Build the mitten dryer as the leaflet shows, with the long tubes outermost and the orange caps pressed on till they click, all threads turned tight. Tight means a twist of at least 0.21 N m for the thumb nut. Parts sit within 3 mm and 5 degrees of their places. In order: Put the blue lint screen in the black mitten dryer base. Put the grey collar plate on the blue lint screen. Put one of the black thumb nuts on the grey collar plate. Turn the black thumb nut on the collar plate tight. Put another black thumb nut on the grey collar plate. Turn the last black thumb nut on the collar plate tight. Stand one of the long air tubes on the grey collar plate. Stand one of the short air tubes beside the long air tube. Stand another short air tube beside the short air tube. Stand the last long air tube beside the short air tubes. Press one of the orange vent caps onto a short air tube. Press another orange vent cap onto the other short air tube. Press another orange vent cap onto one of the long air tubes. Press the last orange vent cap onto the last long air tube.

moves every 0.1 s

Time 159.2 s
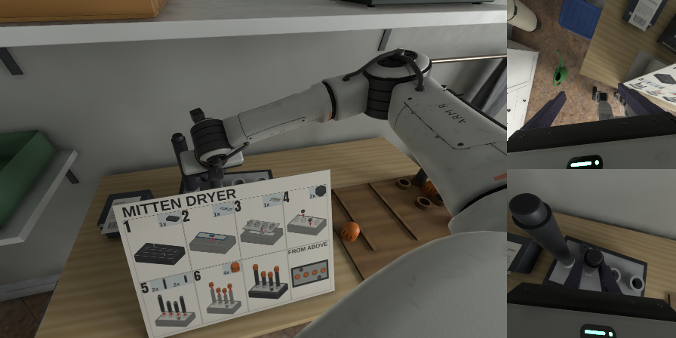C542 R470608364483581556595499530032e553533334 L402576261500600500573500568128e374520192 E468542

hold
hold
hold
R500495497
R502487491e501489499
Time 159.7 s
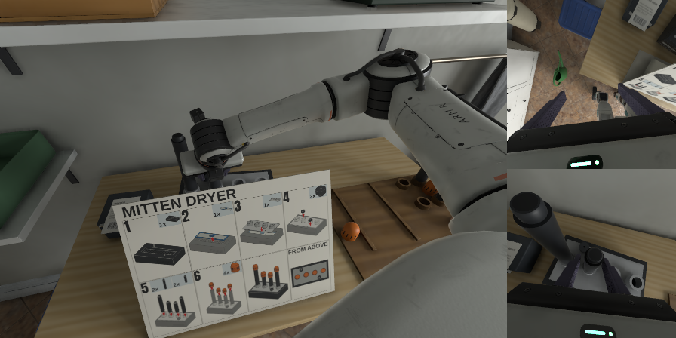C542 R470607363483582555595499530052e553533334 L402576261500600500573500568128e374520192 E468542

R505479485499501500500
R507474480498502499500
R514473478496505499500
R526476478495509499500
R539482485495510499500
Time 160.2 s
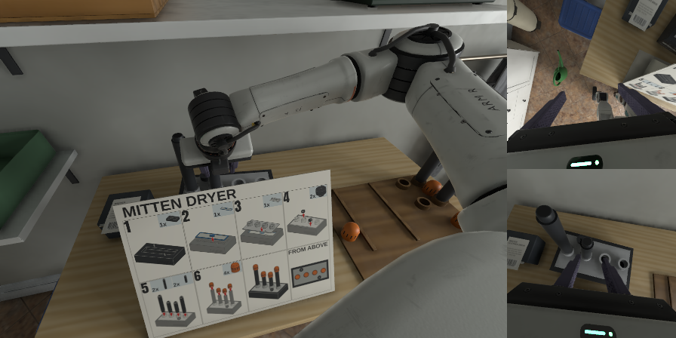C542 R479594352489585552598500521052e558525333 L402576261500600500573500568128e374520192 E468542

R549490498497508499500
R555496508499507499500e548500491
R556500512501506499500e551502487
R555500513501505500500
R555501513501505500500
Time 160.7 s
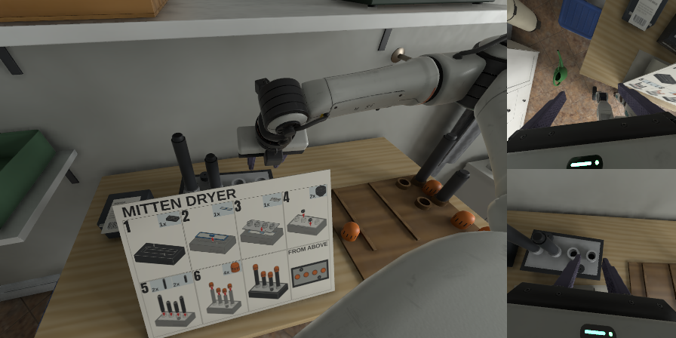C542 R508592357495585553599500510052e584526326 L402576261500600500573500568128e374520192 E468542

R555501514502505499500
R555502515502504499500
R554502516502504500500
R555502515503504500500
R555502514503504499500
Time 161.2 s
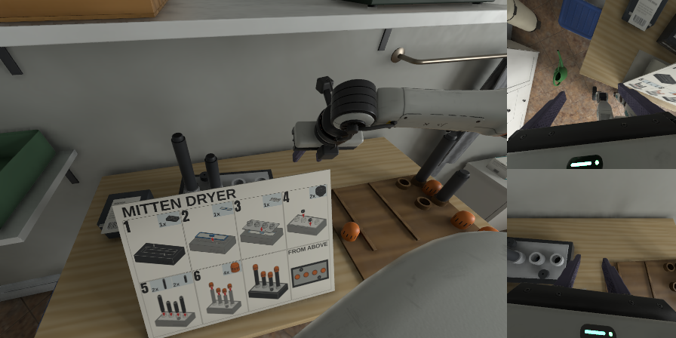C542 R538593365499582557600500503052e609535309 L402576261500600500573500568128e374520192 E468542

R555502513502504499500
R554502512502504500500
R555503510502504500500
R556503508502505500500e519516458
R556503506501504499500e515516460
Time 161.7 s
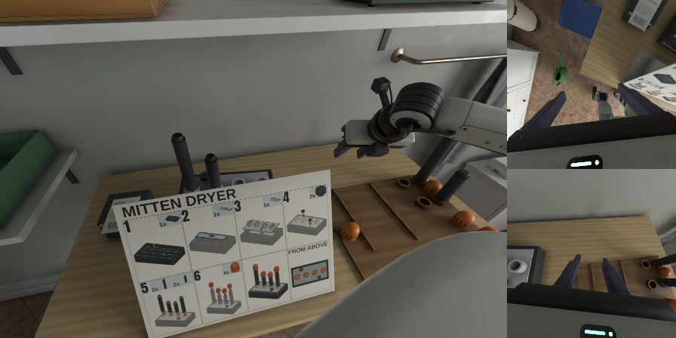C542 R568595370503581559600500495052e624544285 L402576261500600500573500568128e374520192 E468542

R556503504501504499500e512515460
R556504502501504500500e509513461
R556504500501504500500e506512464
R556505497501504500500
R555505494500504500500
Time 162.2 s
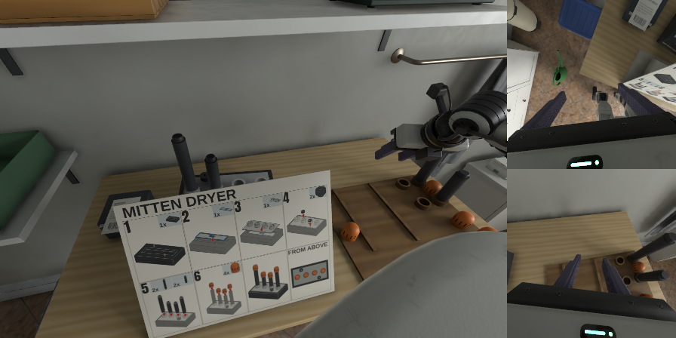C542 R599597370507580560599500488052e628551265 L402577261500600500573500568128e374521192 E468542

R555505491500504499500
R555505488500503499500e499507472
R554506484499503500500e498507473
R553506483499503500500e498503476
R553507483499503500500e498501480
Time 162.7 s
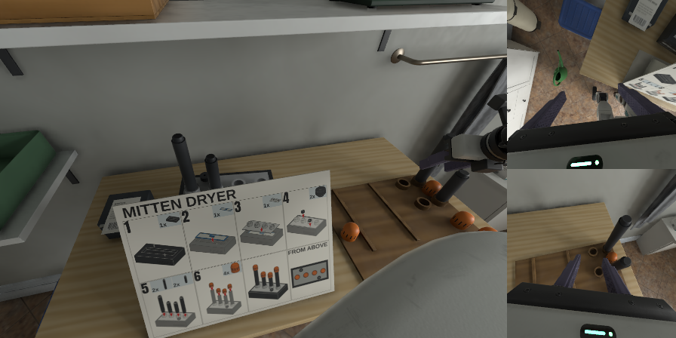C542 R628601362510581558599500483052e628554249 L402577261500600500573500568128e374521192 E468542

R552507483499503500500e497504484
R551507484499503500500e498502489
R543509489499503500500e499502495
R529513497e500503503
R515513504e500503506
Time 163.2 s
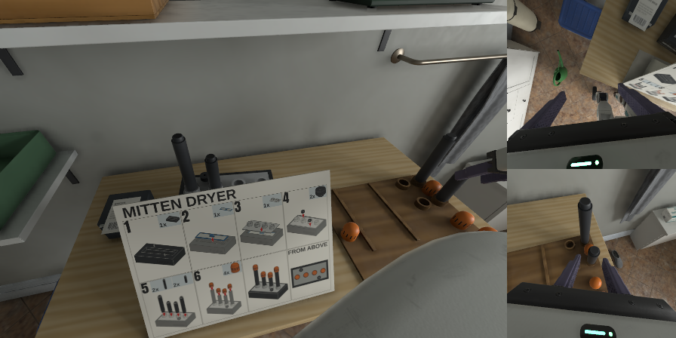C542 R650606357512582556598501479052e627555245 L402577261500600500573500568128e374521192 E468542

R506509505e500503505
R502504503
hold
R499500500
hold
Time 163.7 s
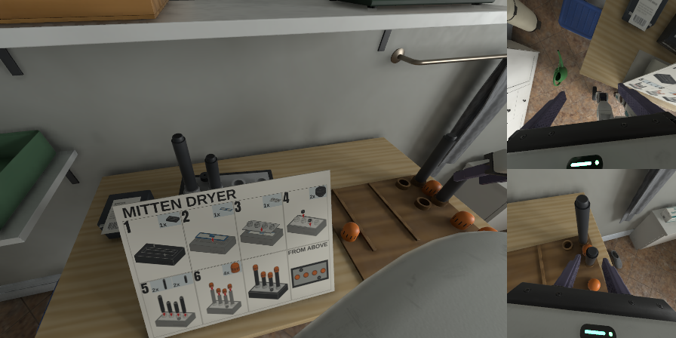C542 R651608358512582556598500479052e627556246 L402577261500600500573500568128e374521192 E468542

hold
R501508506
R502516512
R502519514
R503518513
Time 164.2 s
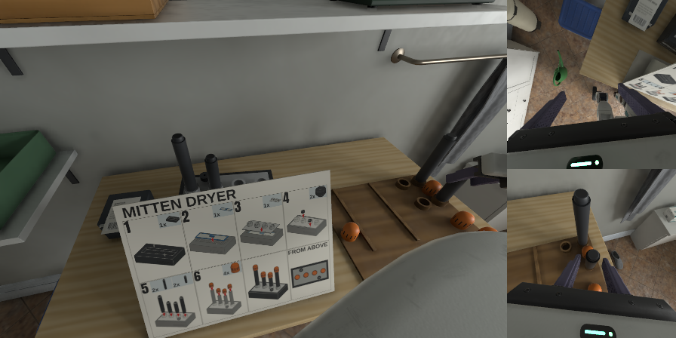C542 R652614362512582556598500479052e628557250 L402577261500600500573500568128e374520192 E468542

R503517511
R502514509
R501509505
hold
hold
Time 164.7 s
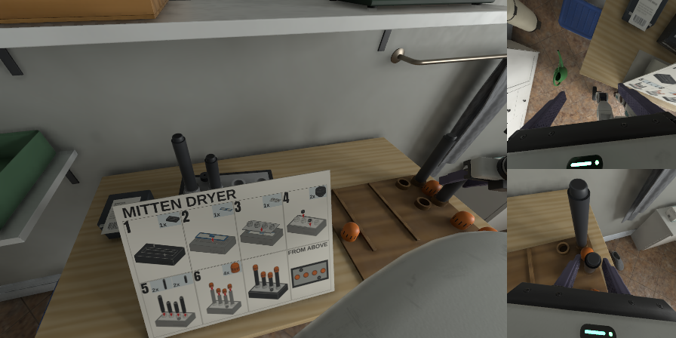C542 R652619366512582556598500479052e628557255 L402577261500600500573500568128e374521192 E468542

R500499500500501500460
R500500500500501500460
R500500500500500500460
R500500500500500500462
R500498500
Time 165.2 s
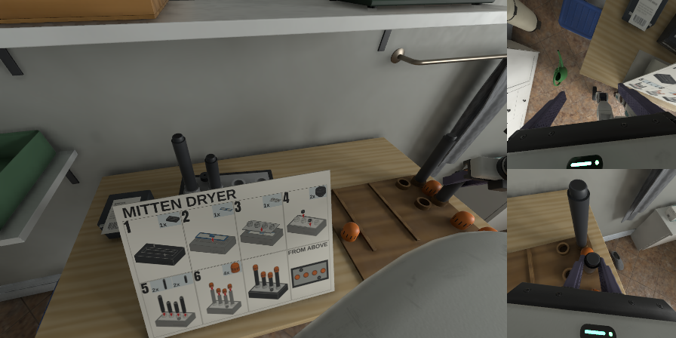C542 R652619366513582556598500478032e628557255 L402577261500600500573500568128e374521192 E468542

R500491500e500501500
R500482500e500500499
R499477500
R495476500499499500500
R481482502499497500500
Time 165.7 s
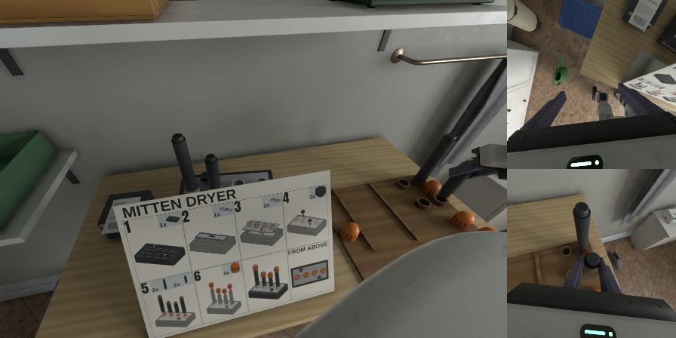C542 R651609366512582556598500479032e628555254 L402577261500600500573500568128e374521192 E468542

R466488503499496500500
R455492503498494500500e501496502
R448493504497493501500e500499507
R446493504497493501500e500499510
R446493504498494501500
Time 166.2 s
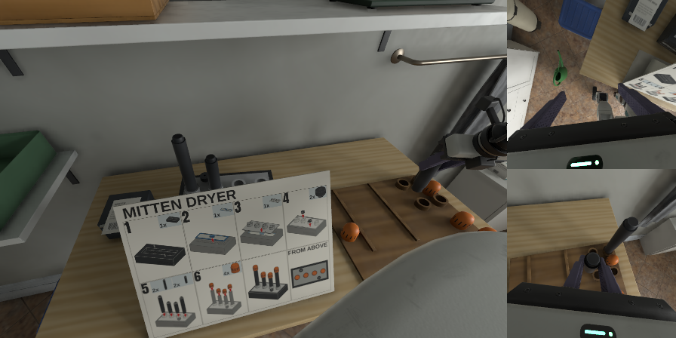C542 R624605368506584553600499490032e628554257 L402577261500600500573500568128e374521192 E468542

R446494503498494501500
R446493503498495500500
R446492502498496500500e500495519
R446492502499496501500e498498522
R446491502499497501500
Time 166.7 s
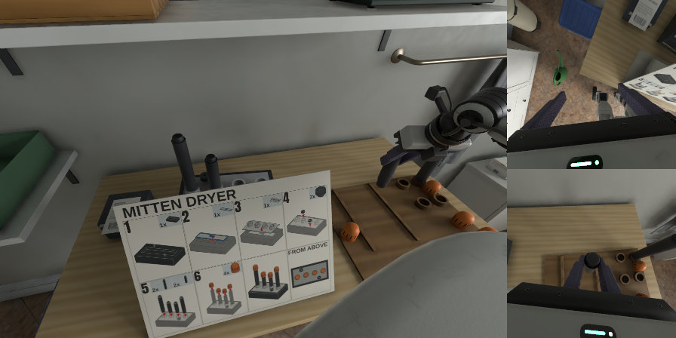C542 R598601369502586552600499498032e628550266 L402577261500600500573500568128e374521192 E468542

R446491502499498501500
R447491502500498500500
R447492502500498500500
R447492501
R447491501500499501500
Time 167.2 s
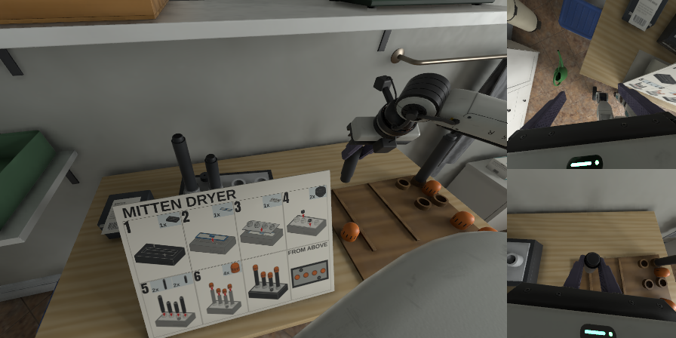C542 R566596370500586551600500501032e624544285 L402577261500600500573500568128e374521192 E468542

R446492500500498501500
R446493499500498500500
R447494499501498500500
R446494499501498501500
R446495498501498501500e465484537
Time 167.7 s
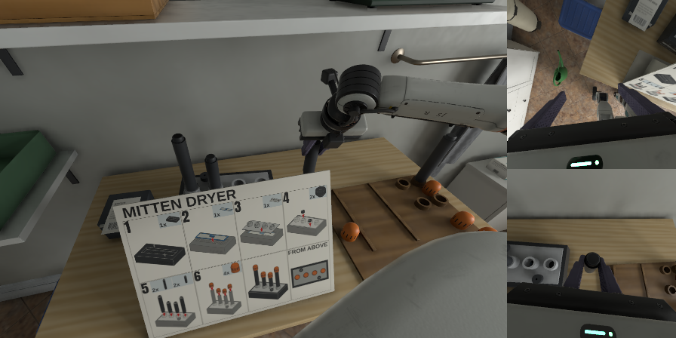C542 R536592370498585552600500504032e611536307 L402577261500600500573500568128e374521192 E468542

R446496497501497500500e462481535
R446496497502497500500
R447497496502497501500
R446498495502496501500
R446498495502496501500
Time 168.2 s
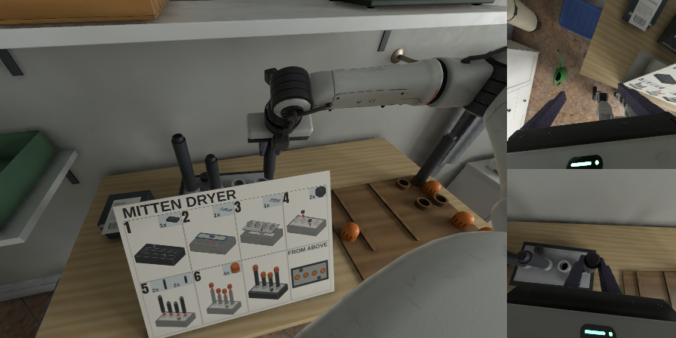C542 R507591368495584555600500509032e588528325 L402577261500600500573500568128e374521192 E468542

R447499495502497501500e452490518
R451500495502497501500
R464504496502497500500
R478509498
R491509499
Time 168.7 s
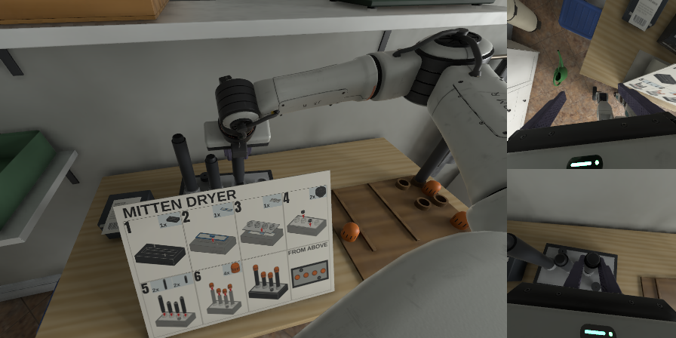C542 R488593366493582557599499513032e567526332 L402577261500600500573500568128e374521192 E468542

R498506500
hold
R500501500
hold
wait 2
R500504499501500500500
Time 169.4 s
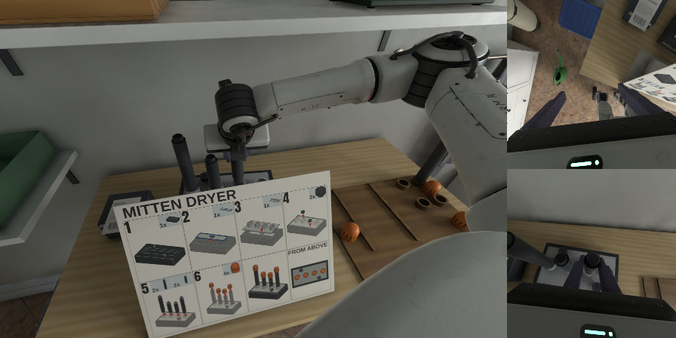C542 R487595366493582557599500513032e566527332 L402577261500600500573500568128e374521192 E468542

R500508498
R500512498
R501513500
R500514500500500501500
R500513500
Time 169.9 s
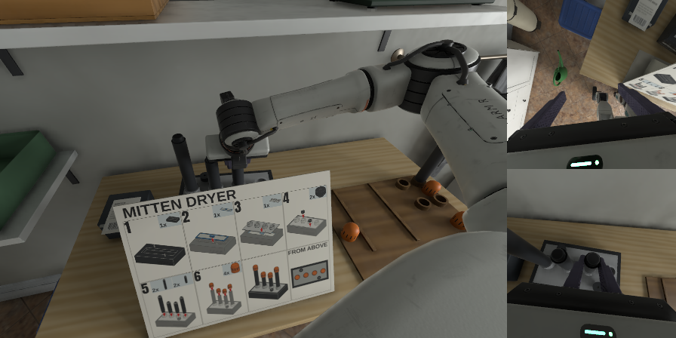C542 R487601366492582557599500513032e566530332 L402577261500600500573500568128e374521192 E468542

R500508500
hold
hold
R500502500500500500520
hold
hold
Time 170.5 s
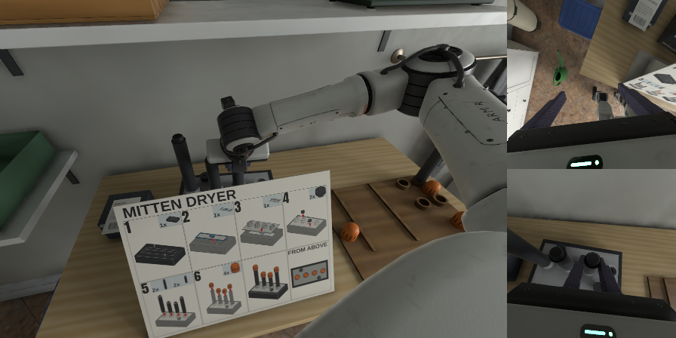C542 R487603366492581558599500513038e566531333 L402577261500600500573500568128e374521192 E468542

hold
hold
hold
R500495497
R501487492
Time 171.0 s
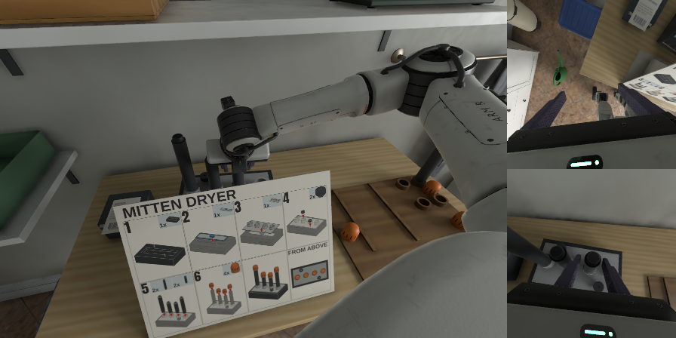C542 R487601365492581558599500513052e566531332 L402577261500600500573500568128e374521192 E468542

R503481485
R505478479499500499500e504487498
R515481478498501499500e512488496
R530488482497502499500e527494493
R542495490497502499500e540501489
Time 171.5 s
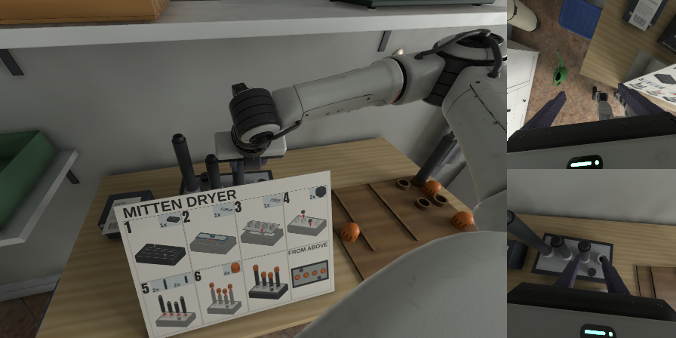C542 R497592355493583556599500512052e573526330 L402577261500600500573500568128e374521192 E468542

R550499500498502499500e549504483
R553501507
R552501510499502500500
R552501511
R552501513500501499500
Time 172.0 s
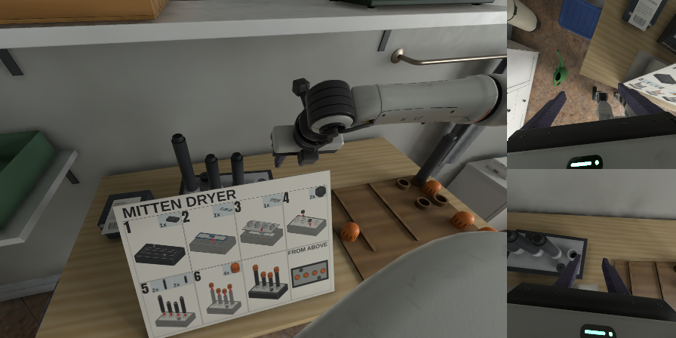C542 R525593359495584554600500509052e601532317 L402577261500600500573500568128e374521192 E468542

R552501513501501499500
R552502512501502500500
R552502512
R552502511501501500500
R552503510502501499500e523518456
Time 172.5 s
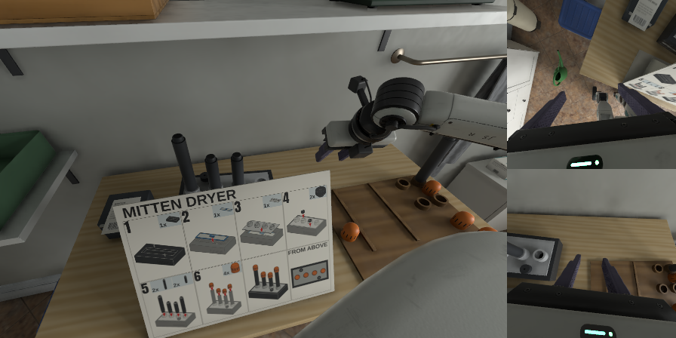C542 R554594365496583556600500507052e621541293 L402577261500600500573500568128e374521192 E468542

R553504510502501499500e519520456
R552504510503500500500
R553505508503500500500
R553505507504500500500
R552505507504500500500e505511464
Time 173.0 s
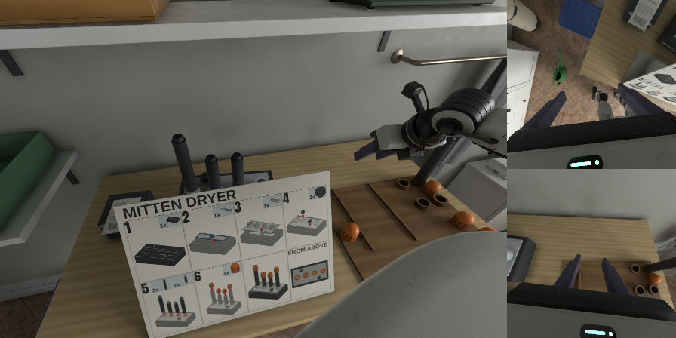C542 R582596370495580560600500508052e628549270 L402577261500600500573500568128e374521192 E468542

R552505506504500500500e503512466
R552506506505500500500e501510470
R553506505505499500500e500508472
R552507504505499500500e499507476
R552507503506499500500e498507479
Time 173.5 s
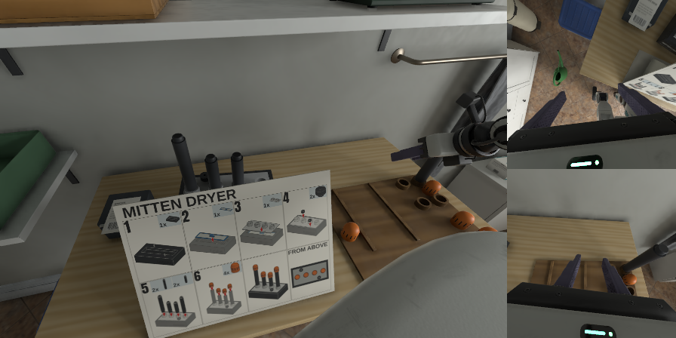C542 R608599372494575566600500509052e628554254 L402577261500600500573500568128e374520192 E468542

R552508503506499500500e497509484
R552508503506499500500e497510491
R552508503506498500500e496514495
R551507503506498500500
R549507503506499500500
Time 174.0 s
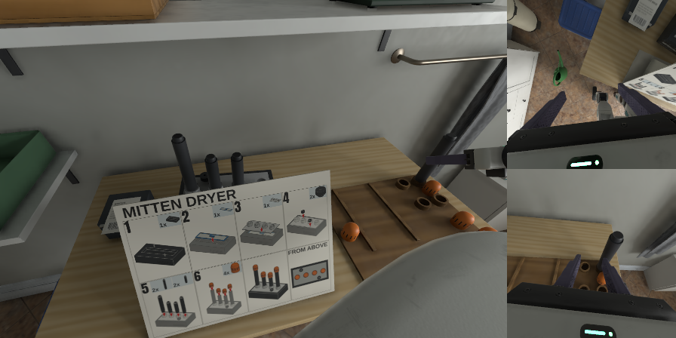C542 R636603374491567574599500512052e627560250 L402577261500600500573500568128e374521192 E468542

R539509506505499500500
R523511510
R510510511
R503507508
R501504504
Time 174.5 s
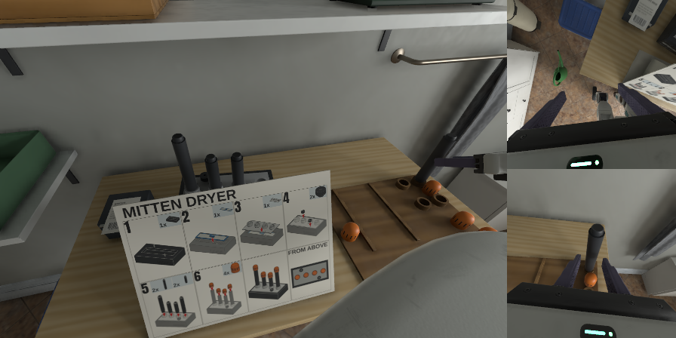C542 R648608378490563577599500513052e626564257 L402577261500600500573500568128e374521192 E468542

hold
R499500500501500500500
R499500500
R500500500
hold
hold
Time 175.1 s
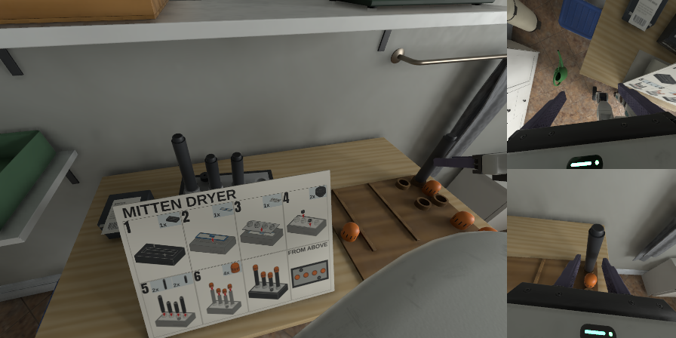C542 R648609378490563577599500513052e625564257 L402577261500600500573500568128e374521192 E468542

R499506508e498504508
R498512515e497506515
R497514519e498503519
R498514518e497503518
R498513516
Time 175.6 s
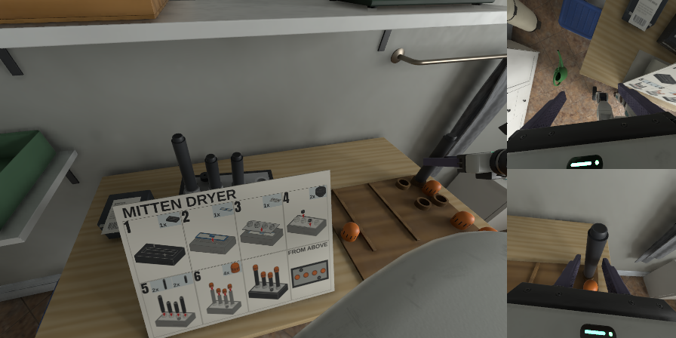C542 R647615386490563577599500513052e624566265 L402577261500600500573500568128e374521192 E468542

R498511513
R499506508
hold
R500500500
R500501499500500500460
R500501499499500500460
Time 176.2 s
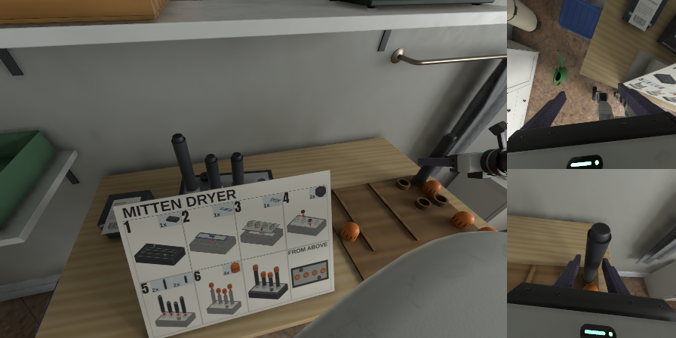C542 R646617389490563577599500513052e623567269 L402577261500600500573500568128e374521192 E468542

R500500500500500500460
hold
hold
R500500500500500500467
R500499500
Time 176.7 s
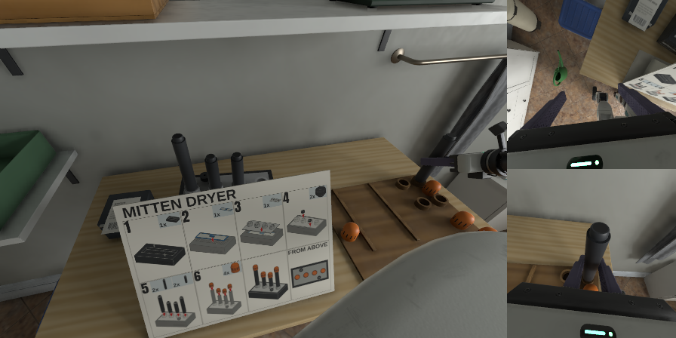C542 R647617389490563577599500513032e623567269 L402577261500600500573500568128e374521192 E468542

R500491500
R500482500
R498477500
R494476500499499500500
R480483499498494500500e502494499
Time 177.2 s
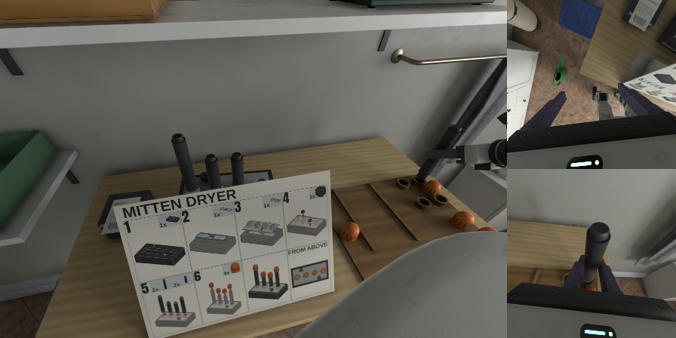C542 R646608389490563577599500514032e625562267 L402577261500600500573500568128e374521192 E468542

R464491498496489499500e501497501
R452496497495486499500e501496502
R445498496494483499500e501493505
R443498494494482499500e501492507
R444498494495482498500e500494509
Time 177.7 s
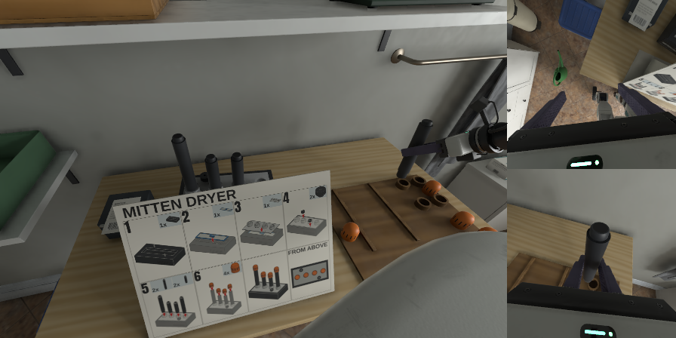C542 R620606387472571565592500539032e626559269 L402577261500600500573500568128e374521192 E468542

R444496494496483498500e500494510
R444495493497483499500e500492511
R444494492497482499500e499492513
R444494491498482499500e498493515
R444492492499483499500e497494516
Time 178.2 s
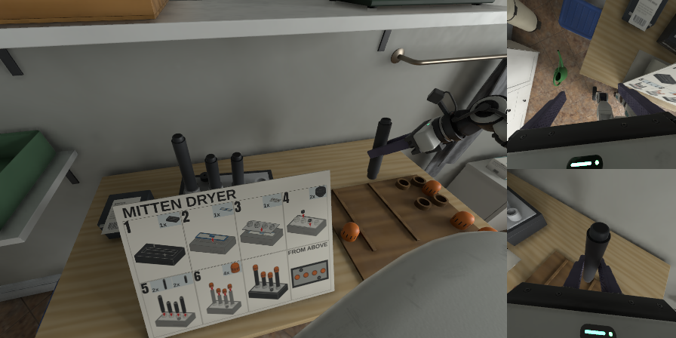C542 R589603383456575549574500567032e626555275 L402577261500600500573500568128e374521192 E468542

R445492491499483499500e497491517
R446491490499483500500e496492518
R446491489500483501500
R446490490501484501500
R446491489500485502500
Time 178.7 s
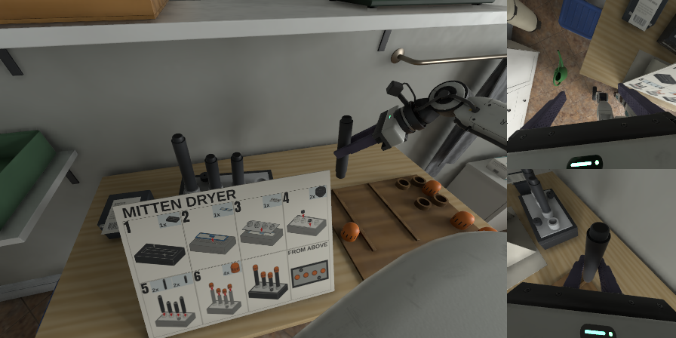C542 R560598378444576533550500587032e623550285 L402577261500600500573500568128e374521192 E468542

R446491489501485503500
R446490489501485503500
R446490489501486504500
R447490488501488505500
R447491488502488506500
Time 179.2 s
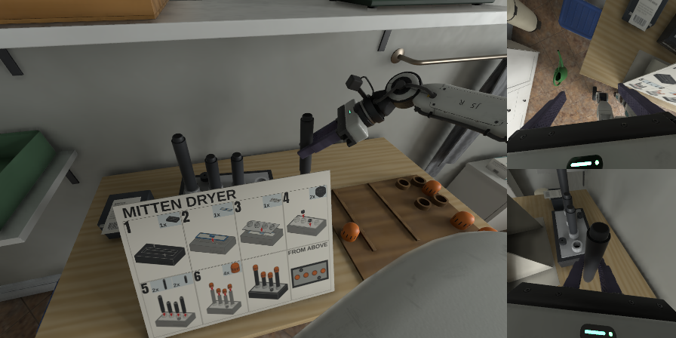C542 R530593372432572517526501597032e618541298 L402577261500600500573500568128e374521192 E468542

R447490488502488506500
R448490488501489506500
R452491488501490506500
R464498491500493505500
R478505495500496503500
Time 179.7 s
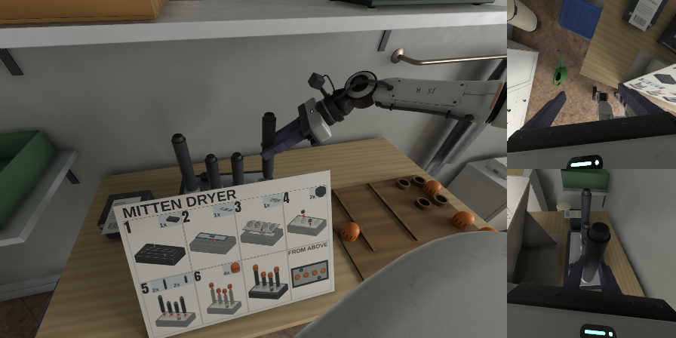C542 R504590366423564505506500600032e608534310 L402577261500600500573500568128e374521192 E468542

R491507498500498502500
R498506500
hold
hold
hold
hold
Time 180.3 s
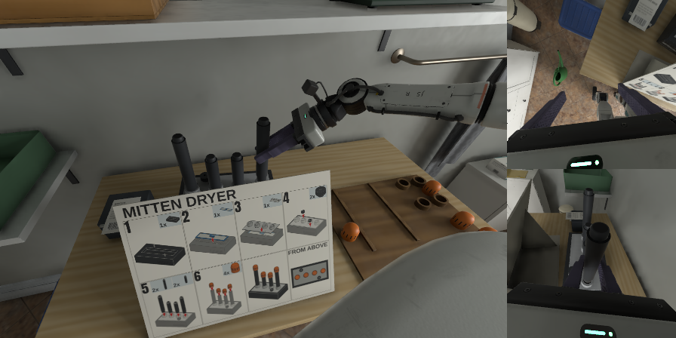C542 R501592366422563503505500600032e606534312 L402577261500600500573500568128e374521192 E468542

hold
R500505500
R500509500501500500500
R500512500
R501513500
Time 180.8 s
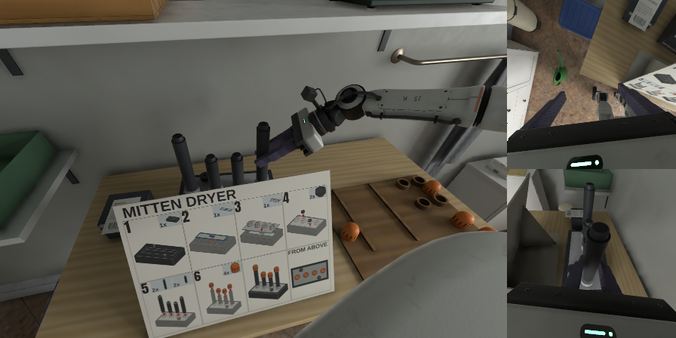C542 R501596366422563504505500600032e606534312 L402577261500600500573500568128e374521192 E468542

R500515500
R500513500
R500508500
hold
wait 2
R501503500500500500520
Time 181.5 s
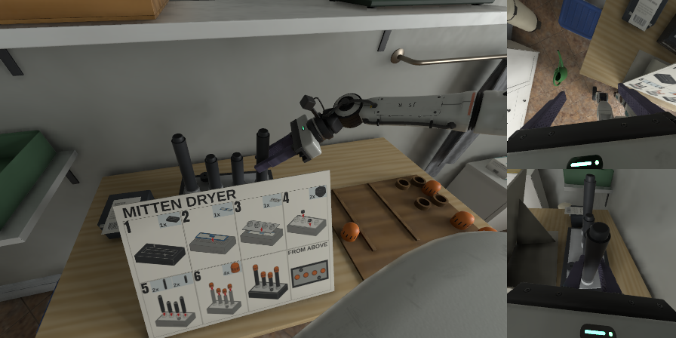C542 R501600366422563504505500600032e605535313 L402577261500600500573500568128e374521192 E468542

hold
hold
R500503500500500499500
hold
hold
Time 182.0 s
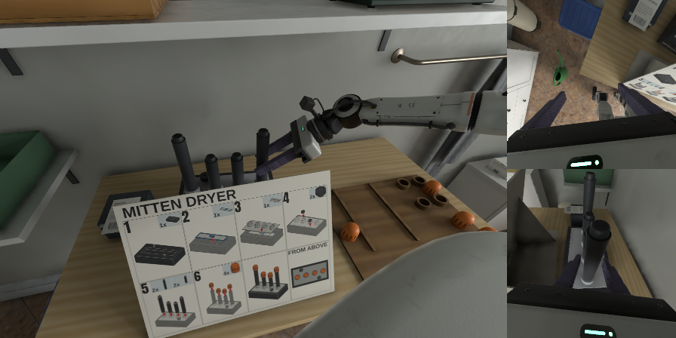C542 R502601366423563504505500600052e605535313 L402577261500600500573500568128e374521192 E468542

R504496500
R511490500
R520487498
R526487497
R532496494500500500508
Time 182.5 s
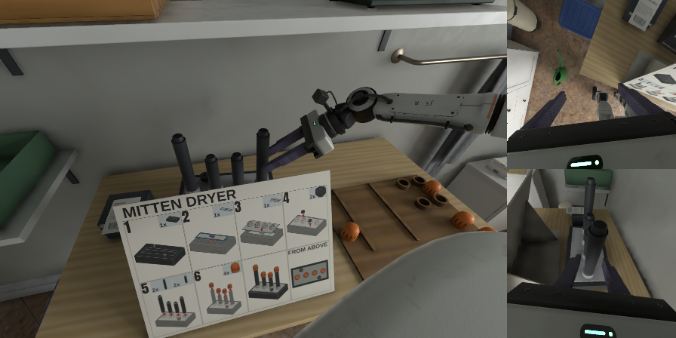C542 R509596365422563504505500600052e611536308 L402577261500600500573500568128e374521192 E468542

R538510490
R541520487
R543524485499501500500
R543524482
R542522480e516513467
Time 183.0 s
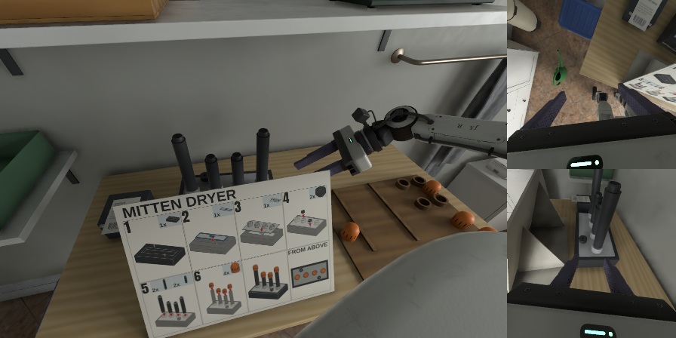C542 R532606358422563505506500600060e621543292 L402577261500600500573500568128e374521192 E468542

R542521478500500500500e515514464
R542520476
R542519474
R541518474500501500500
R541517474500502500500e506509466
